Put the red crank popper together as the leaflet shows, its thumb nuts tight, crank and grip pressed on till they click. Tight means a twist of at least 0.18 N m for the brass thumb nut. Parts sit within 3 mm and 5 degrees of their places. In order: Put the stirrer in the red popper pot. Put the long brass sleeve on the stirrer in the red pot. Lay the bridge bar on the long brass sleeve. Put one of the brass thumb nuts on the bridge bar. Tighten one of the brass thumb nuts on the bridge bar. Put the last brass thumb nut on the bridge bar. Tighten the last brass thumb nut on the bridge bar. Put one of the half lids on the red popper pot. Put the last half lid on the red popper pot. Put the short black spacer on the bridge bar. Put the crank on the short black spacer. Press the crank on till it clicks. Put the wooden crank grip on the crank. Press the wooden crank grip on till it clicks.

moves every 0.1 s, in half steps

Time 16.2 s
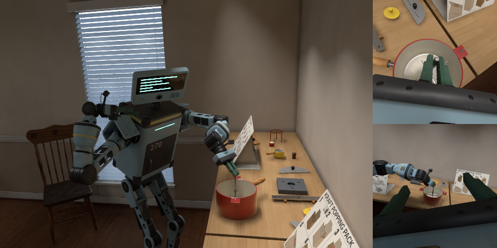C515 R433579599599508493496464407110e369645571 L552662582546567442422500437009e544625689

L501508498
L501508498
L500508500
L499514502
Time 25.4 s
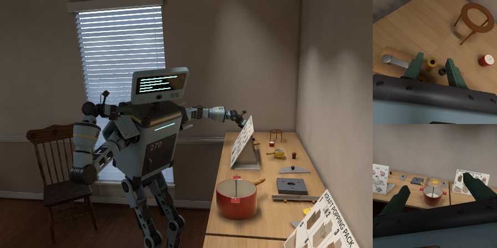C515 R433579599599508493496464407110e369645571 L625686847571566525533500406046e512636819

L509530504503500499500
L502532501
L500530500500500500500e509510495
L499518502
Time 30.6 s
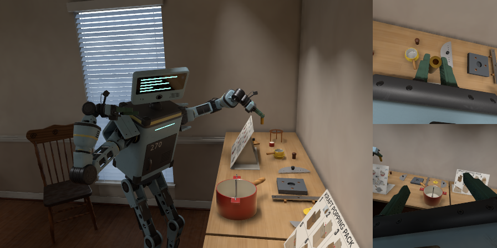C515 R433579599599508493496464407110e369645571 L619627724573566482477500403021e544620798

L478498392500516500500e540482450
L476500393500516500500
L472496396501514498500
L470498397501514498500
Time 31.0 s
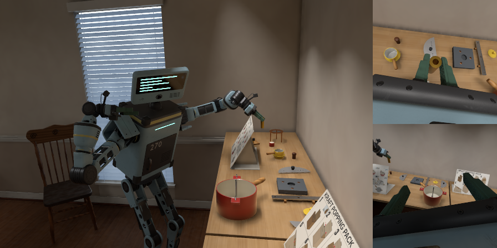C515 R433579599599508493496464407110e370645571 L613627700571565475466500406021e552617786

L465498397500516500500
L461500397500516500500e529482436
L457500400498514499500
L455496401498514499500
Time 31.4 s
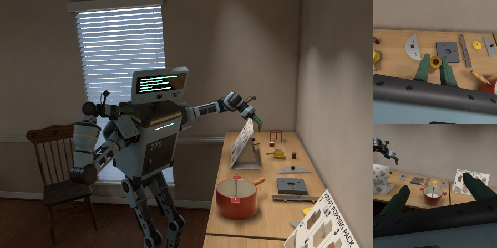C515 R433579599599508493496464407110e370645571 L604627678568565466456500410021e559614772

L452498402500516500500
L449500403500514500500
L449500403500514500500e514486425
L449498403500516500500e510486423
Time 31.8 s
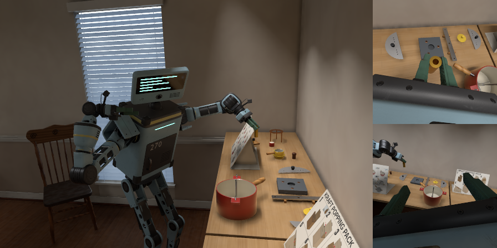C515 R433579599599508493496464407110e370645571 L593627656563566459446500416021e563612755

L449498403500516500500e507488422
L447500404500514500500e502490418
L449496405498514499500e497488418
L449498403498514499500
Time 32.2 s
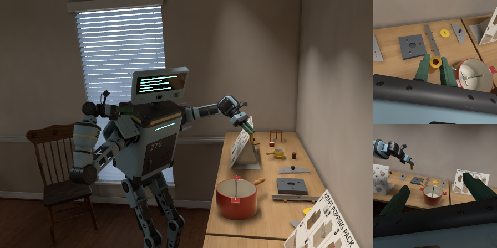C515 R433579599599508493496464407110e370645571 L581628635558566452437500422021e563609737

L449500403500516500500
L448496402500516500500
L449500405500514500500
L449498405498514499500
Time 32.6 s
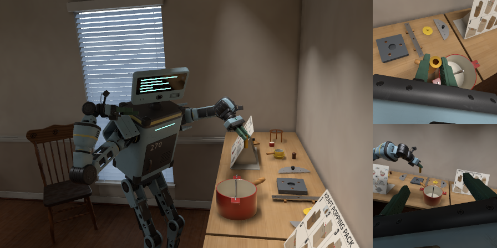C515 R433579599599508493496464407110e369644571 L570627614552566446429500430021e559609718

L449498405498516499500e469490423
L449498405498516499500
L449498405498514499500
L449506405500514500500
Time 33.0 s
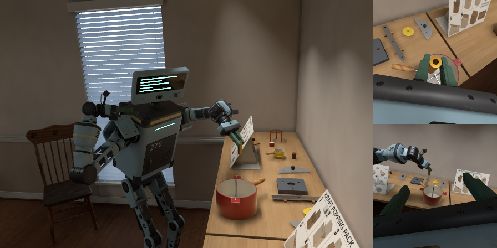C515 R433579599599508493496464407110e370645571 L558628593546566440421499438021e551607701

L456526417501512498500
L465554436498510499500
L483580464498506499500
L496590489
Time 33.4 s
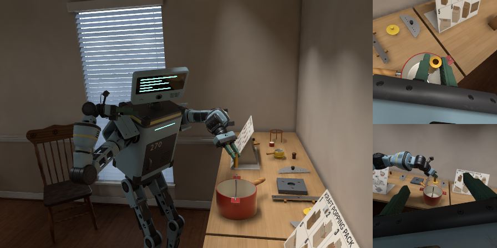C515 R433579599599508493496464407110e370645571 L552641581543566438418500443021e545613690

L502582501
L501564503
L500534500
L500512500
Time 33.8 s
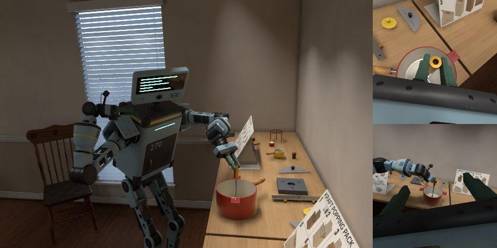C515 R433579599599508493496464407110e370645571 L552652581543565437418500443021e546621690

hold
L499500502
hold
L500506500
L500512500
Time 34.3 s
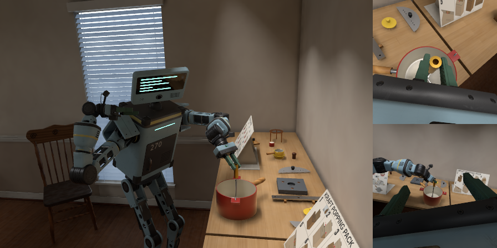C515 R433579599599508493496464407110e370645571 L552653581543565438418500443021e546621690

L499512502
L499510502
L500514500
L500518500
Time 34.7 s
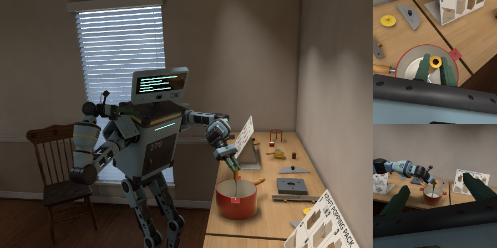C515 R433579599599508493496464407110e370645571 L552655581543565438418500443021e546623690

L500512500
hold
hold
L500522500
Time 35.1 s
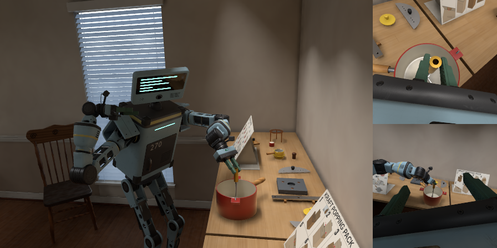C515 R433579599599508493496464407110e370645571 L552658581543565438418500443021e546624690

L500544500e500518500
L500558500e500524500
L500556500
L500558500
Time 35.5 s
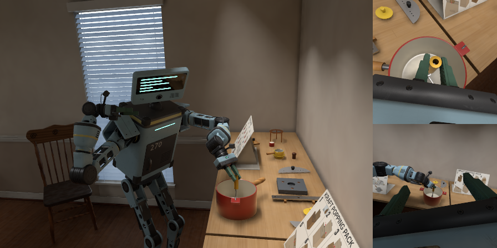C515 R433579599599508493496464407110e370645571 L552669581543566438418500443021e546629690

L498556499
L498556499
L500552500
L500538500
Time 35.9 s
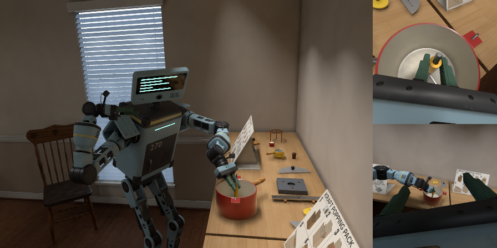C515 R433579599599508493496464407110e370645571 L552681581543565438418500443021e545636690

L500524500
L500510500
hold
hold
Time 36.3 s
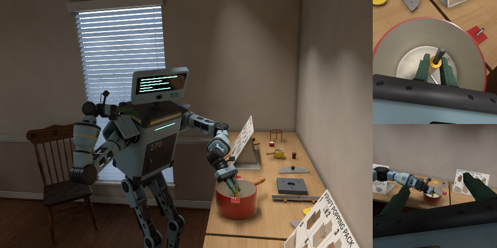C515 R433579600599508493496464407110e370645571 L552684581543565437418499443021e544638690

L500504500500500500525
hold
L500502500
hold
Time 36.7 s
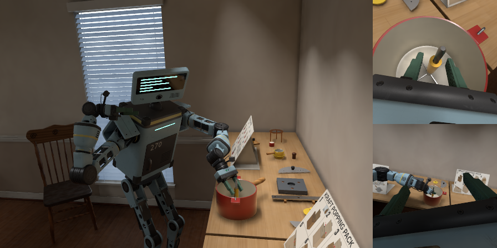C515 R433579599599508493496464407110e370645571 L552685581543565437418500443046e544638690

hold
hold
E508501
E530503
E563506
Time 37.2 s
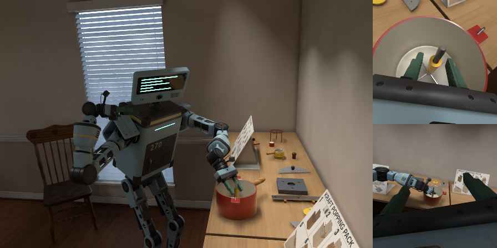C515 R433579599599508493496464407110e370645571 L552685581543565437418499443046e544638690

E596509
E620511
E630512
E624511
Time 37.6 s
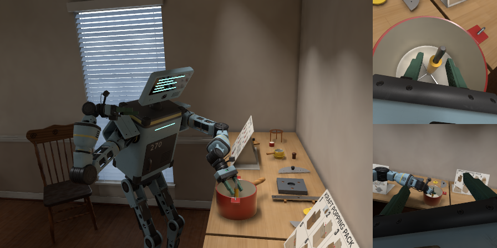C515 R433579599599508493496464407110e370645571 L552685581543565437418499443046e544638690

E603509
E570506
hold
hold
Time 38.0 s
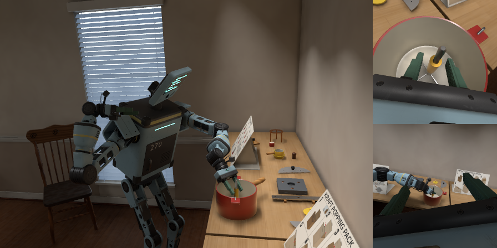C515 R433579599599508493496464407110e370645571 L552685581543565437418499443046e544638690

hold
hold
hold
hold
L501494502
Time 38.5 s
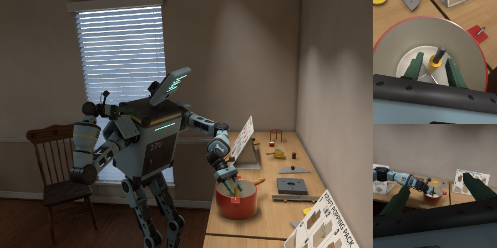C515 R433579599599508493496464407110e370645571 L552685581543565437418500443046e544638690

L495468505
L493438514
L503422528501496502500e522452521
L519428547503490503500e527452530
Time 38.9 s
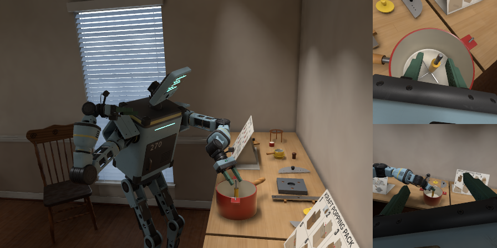C515 R433579599599508493496464407110e370645571 L552671586544566438419499441046e547632693

L542454563503482503500e532470543
L562486576502474506503e535490553
L574500582502472506500e532496558
L574500584502472506500
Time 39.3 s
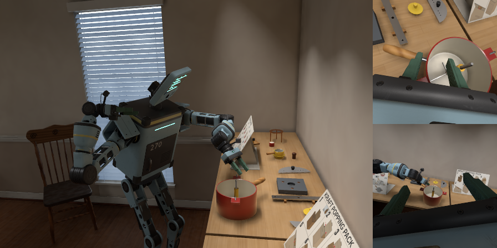C515 R433579599599508493496464407110e370645571 L566667602552568448431497427049e555628704

L572502584504472507500
L572504584504472507500
L572500584503472505500
L570502585503472505503e519494555
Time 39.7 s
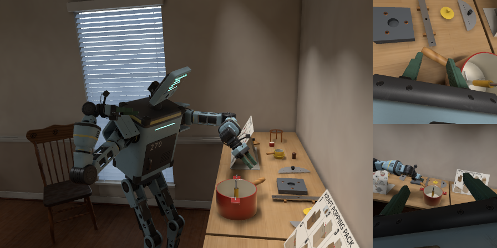C515 R433579599599508493496464407110e370645571 L582668621558572462448496415051e560628717

L570502583502474506500e516492554
L570502585502472506500
L570500585502472506500
L570502583503472505500
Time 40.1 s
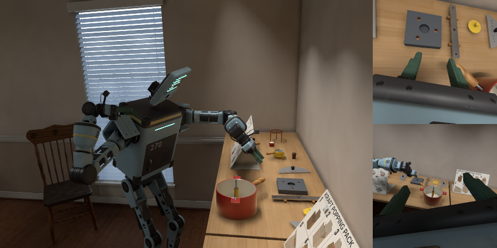C515 R433579599599508493496464407110e369645571 L598668639561575475467496406052e563627729

L570500583503472505500
L570500583502472506503
L568502585502474506500e504492536
L568502585503474505500e501490535
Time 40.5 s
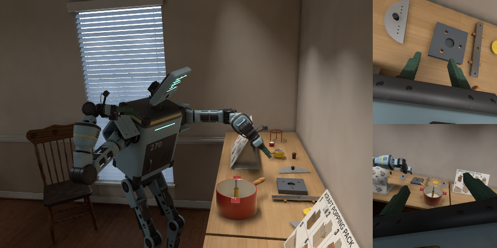C515 R433579599599508493496464407110e370645571 L613668658562578490488497401055e564626738

L568500583503472505500e501494527
L568502583502472506500e500498525
L568500583502472506500
L566498582502474506503
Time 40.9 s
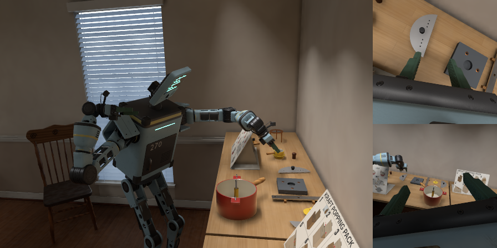C515 R433579599599508493496464407110e370645571 L629668676559581504509498400055e564625743

L556502570503478505500
L546500556503482503500
L525498531501488502500
L507498511500496500500
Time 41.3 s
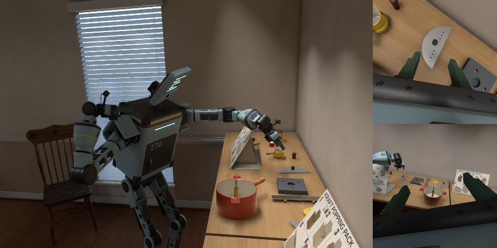C515 R433579599599508493496464407110e370645571 L637669686556582511520500402058e564625744

hold
hold
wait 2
B502501496
B507501484
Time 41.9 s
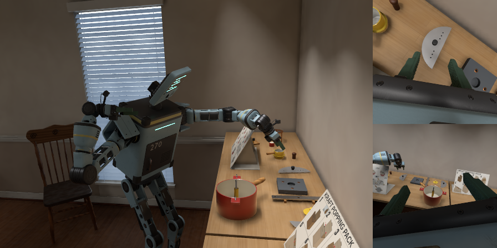C515 R432579599599508493496464407110e369645571 L637668685556582511520500402058e565625744

B514501467
B521501452
B526502441
B529502435
